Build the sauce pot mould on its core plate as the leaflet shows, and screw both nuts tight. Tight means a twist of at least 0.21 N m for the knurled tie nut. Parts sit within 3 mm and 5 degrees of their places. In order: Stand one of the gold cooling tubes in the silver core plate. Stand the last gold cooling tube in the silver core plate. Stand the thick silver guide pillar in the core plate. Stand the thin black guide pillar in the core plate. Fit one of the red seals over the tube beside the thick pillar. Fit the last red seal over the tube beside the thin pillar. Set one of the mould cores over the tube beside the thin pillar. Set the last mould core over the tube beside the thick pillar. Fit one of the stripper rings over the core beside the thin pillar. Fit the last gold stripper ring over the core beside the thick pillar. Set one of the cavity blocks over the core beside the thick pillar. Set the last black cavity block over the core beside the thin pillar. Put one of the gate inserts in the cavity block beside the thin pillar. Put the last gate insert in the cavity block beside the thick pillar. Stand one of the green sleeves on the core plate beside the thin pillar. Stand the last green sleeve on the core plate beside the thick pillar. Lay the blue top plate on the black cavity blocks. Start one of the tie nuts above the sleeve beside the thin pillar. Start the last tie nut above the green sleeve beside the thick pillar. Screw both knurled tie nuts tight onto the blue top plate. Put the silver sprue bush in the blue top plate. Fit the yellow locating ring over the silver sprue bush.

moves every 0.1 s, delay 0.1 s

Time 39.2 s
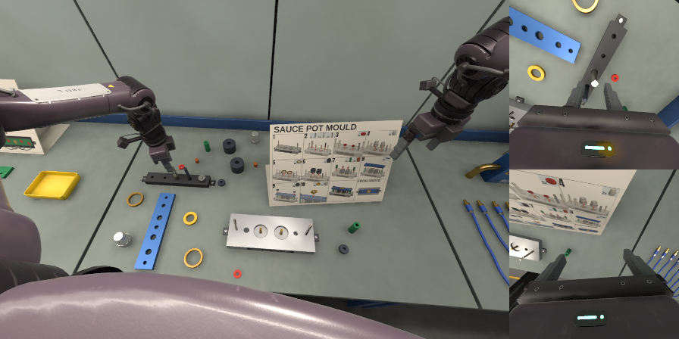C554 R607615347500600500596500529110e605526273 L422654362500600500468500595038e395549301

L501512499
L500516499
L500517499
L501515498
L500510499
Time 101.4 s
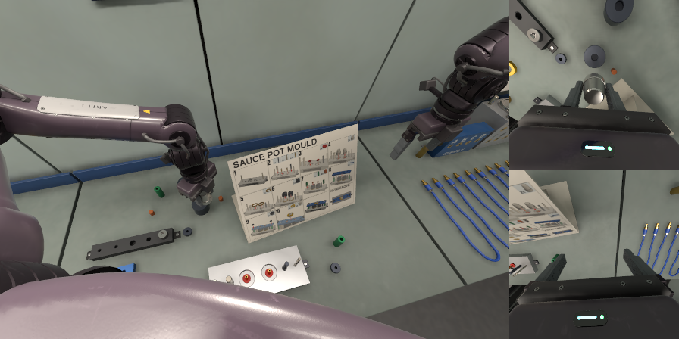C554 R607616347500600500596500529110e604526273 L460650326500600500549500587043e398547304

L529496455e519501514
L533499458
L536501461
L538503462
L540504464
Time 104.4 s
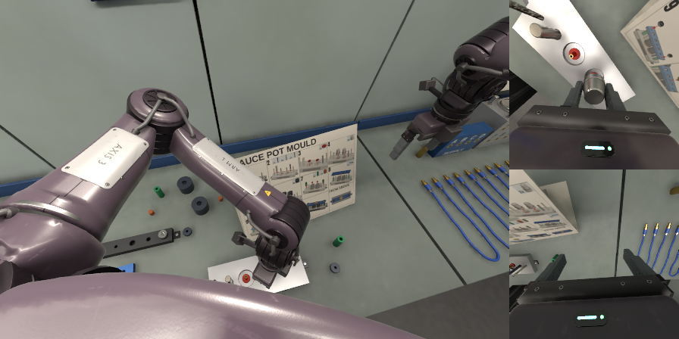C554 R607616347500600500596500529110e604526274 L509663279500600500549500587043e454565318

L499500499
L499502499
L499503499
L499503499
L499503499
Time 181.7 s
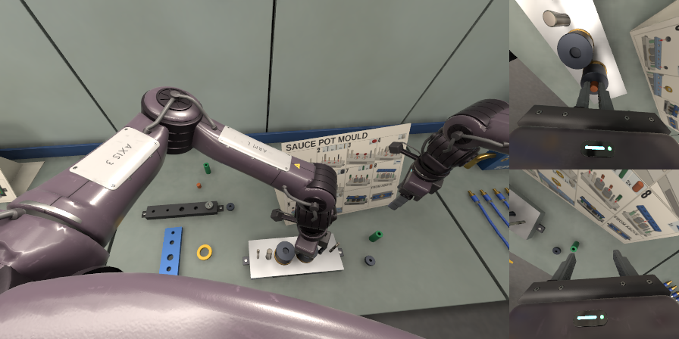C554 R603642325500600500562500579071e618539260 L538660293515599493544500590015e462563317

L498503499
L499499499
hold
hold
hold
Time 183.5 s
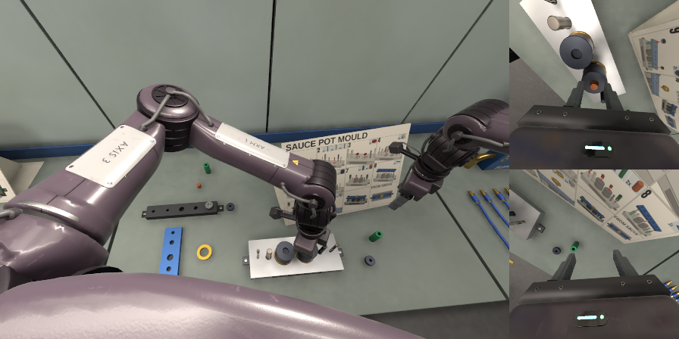C554 R603642325500600500562501579071e618539260 L536657294515599493544500590038e460562318

L461483521500500501500
L455484525501500502500
L454485527501500503500e461481502
L454487528501500503500e461483499
L455489529502500503500e462487495
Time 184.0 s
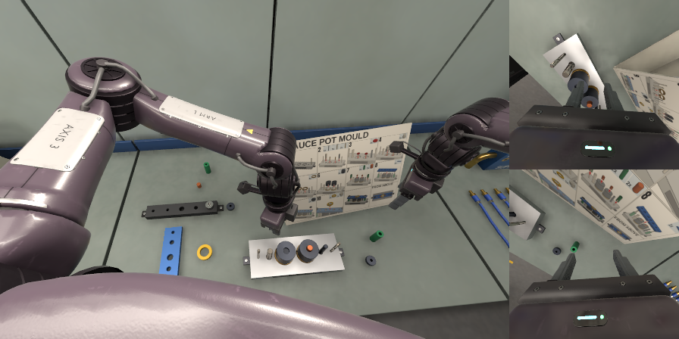C554 R603641325500600500562500579071e619539260 L516648305512599494544500590038e440553320

L454492530502500503500e464488493
L453496531501500503500e466492491
L454498532501500503500e467493490
L455502532501500503500e471496490
L455506532502500503500e475498490
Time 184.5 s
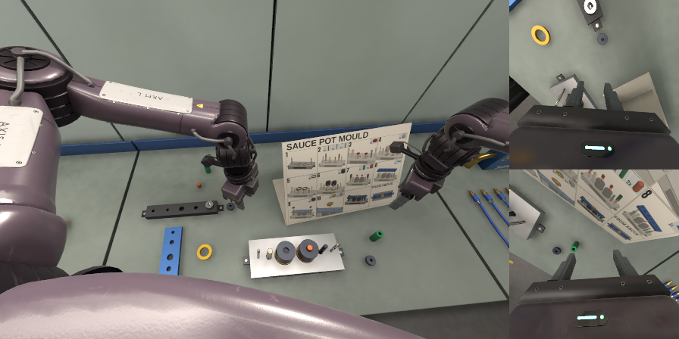C554 R603641325500600500562500579071e619538260 L488644324506600497544500590038e418546315

L455510532502500503500e480499491
L457514532501500503500e484502493
L458517531501500503500e489505495
L458521529502500503500e492507496
L460524528e494509497
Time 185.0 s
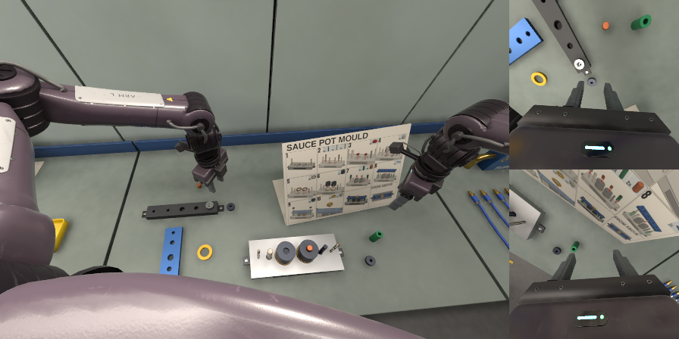C554 R603642325500600500562500579071e619539260 L464653342501600499544501590038e407548310

L461527527e498510500
L465526523
L472524517
L481520511
L490515506
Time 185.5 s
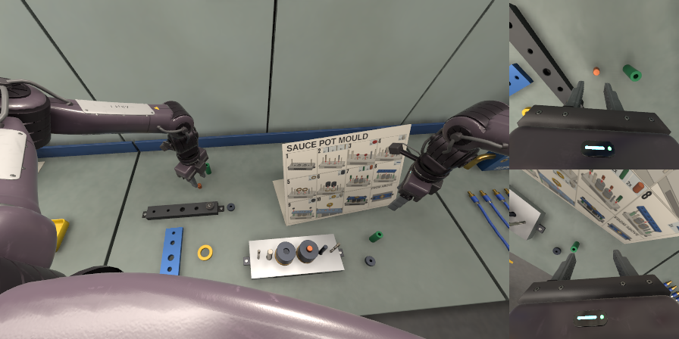C554 R603642325500600500562500579071e619539260 L445668355500600500544500590038e405554309

L496510502
L499505499
hold
L500500499
hold
hold
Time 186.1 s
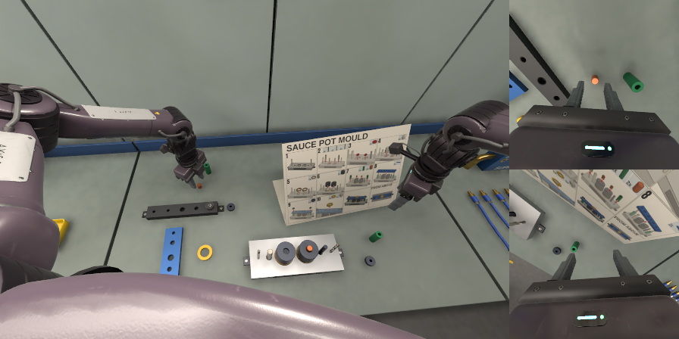C554 R603642325500600500562500579071e619539260 L444672356500600500544500590038e406557309

hold
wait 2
L501499499
hold
hold
L500501499
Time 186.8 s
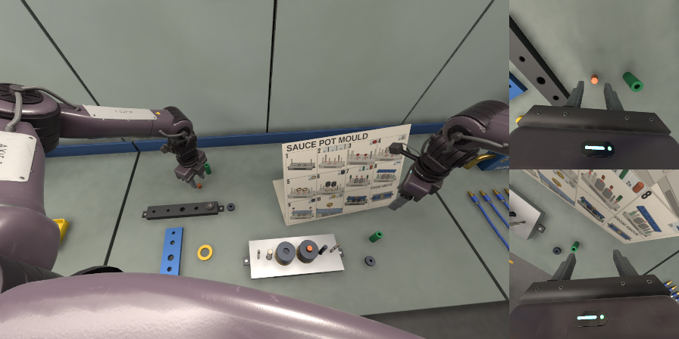C554 R603642325500600500562500579071e619539260 L444672356500600500544500590038e406557309

L500507499
L499513499
L499514499
L499512500
L500508499
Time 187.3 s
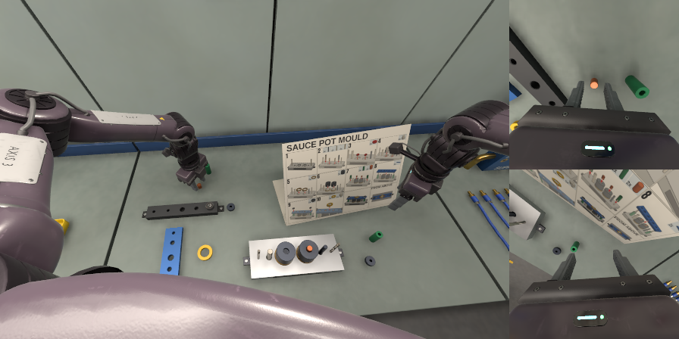C554 R603642325500600500562500579071e619539260 L444677356500600500544500590038e408559310

L500503499
hold
L499500498
hold
hold
L500499499
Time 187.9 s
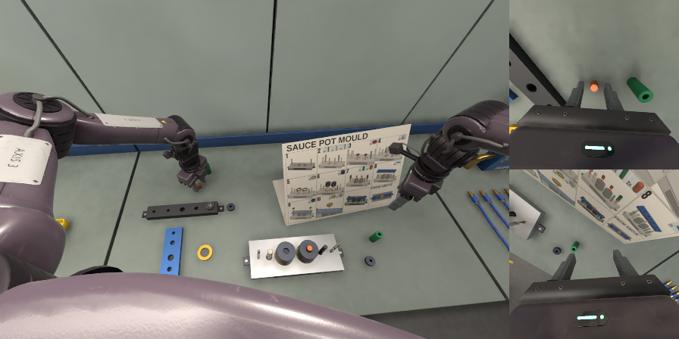C554 R603642325500600500562500579071e619539260 L444680356500600500544500590038e409561310

hold
L500499499500500500469
hold
hold
hold
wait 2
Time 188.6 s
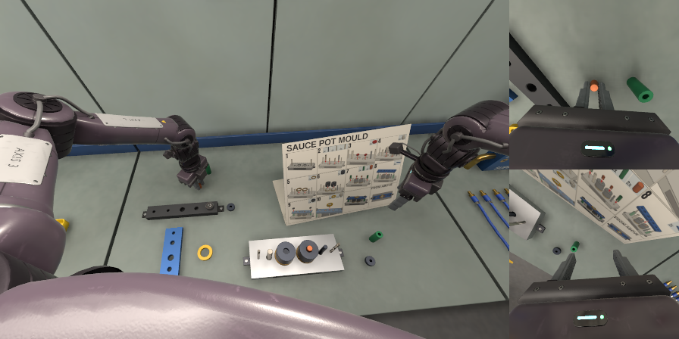C554 R603642325500600500562500579071e619539260 L444679356500600500544500590015e409561310

L500498498
L503492496
L507485493
L515480486
L524477479e500487501
L530476474500501500500
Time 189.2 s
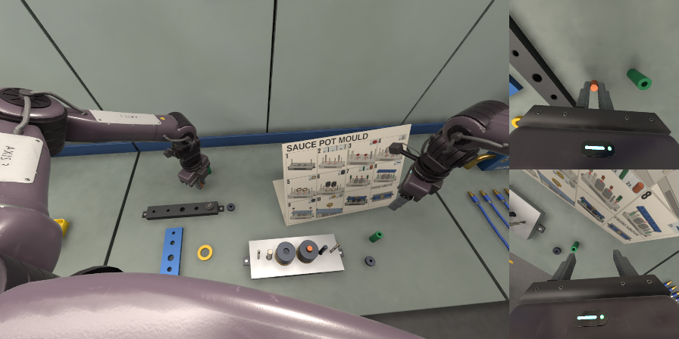C554 R603642325500600500562500579071e619539260 L448674353500600500544500590015e407558309

L533475471
L535475470
L534476469
L534477469499501500500
Re498501503 L535477470e518491509
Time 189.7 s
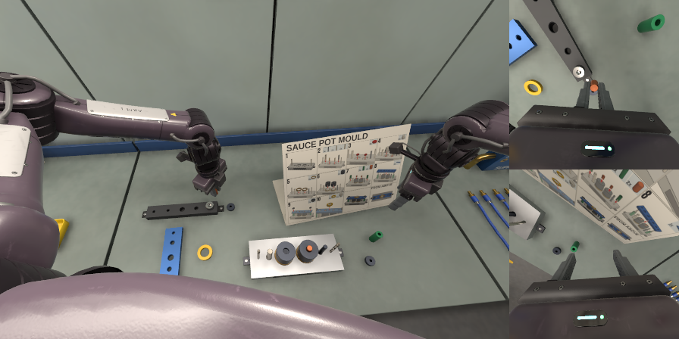C554 R603642325500600500562500579071e619539260 L466661338500600500545500589015e408553311

L535477469500501500500
L535479468
L535480467500501500500
L535482467
L536484467e534494510
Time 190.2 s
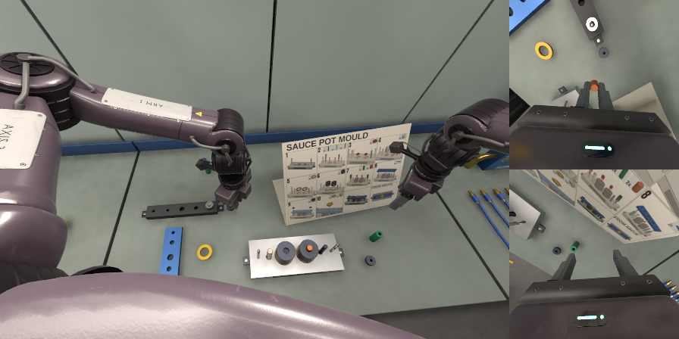C554 R603641325500600500562500579071e619538260 L486648321500600501546499589015e419548316

L537486466499501500500e540489509
L537491466e546487506
L537496466500501500500
L536504466
L534512468
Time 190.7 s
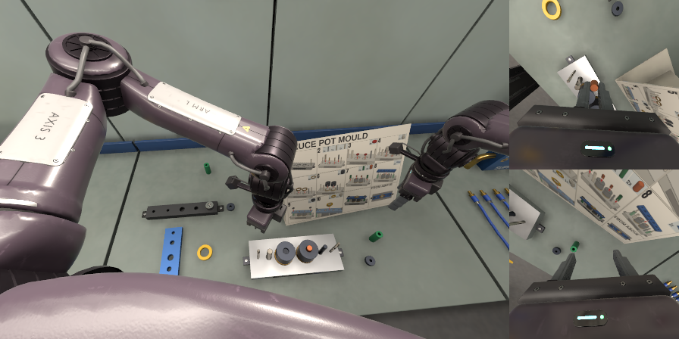C554 R603642325500600500562500579071e619539260 L507642303500600500548500588015e442545320

L527518474500501499500
L519521481
L509520490
L502516496
L499511499e504503499
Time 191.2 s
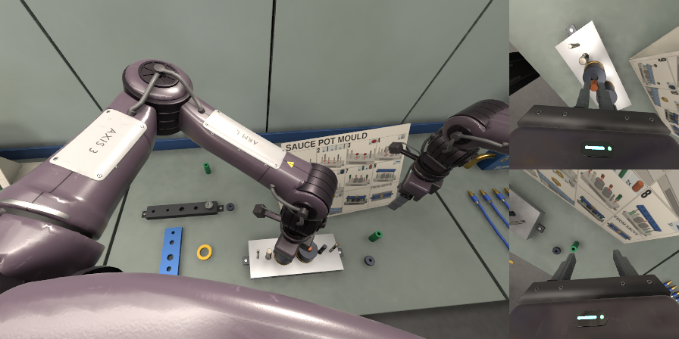C554 R603642325500600500562500579071e618539261 L521652291500600500549500587015e460553319

L498507500e503502499
L499503499e500502500
hold
L499500499
hold
